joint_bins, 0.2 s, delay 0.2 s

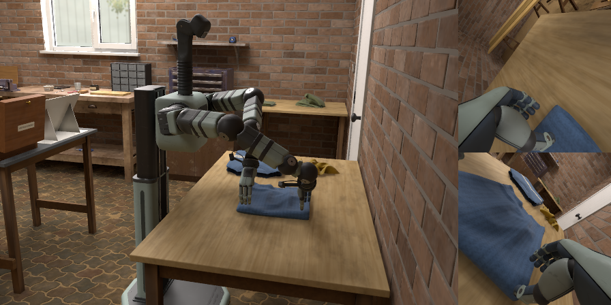R joints 100 32 31 55 -16 -64 -98, 579 -225 864, 1 17 -99, -1 99 17, 43, tips 13 12 104, 18 67 105, 3 67 105, -10 67 102. L joints 106 -21 64 78 33 -13 -71, 364 -230 864, 0 15 -99, 0 99 15, 42, tips 13 -12 105, 18 -67 106, 3 -67 105, -11 -68 102. Torso joints 707. Base. Camera 620 -1689 1438, -21 94 -26, 98 22 2

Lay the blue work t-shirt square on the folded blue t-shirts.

122 125 129 121 128 126 128 136 128 128 128 128 128 128 128 128 128 128 128 128 123 126 125 125 125 131 127 133 128 128 128 128 128 128 128 128 128 128 128 128 128 128 128 128
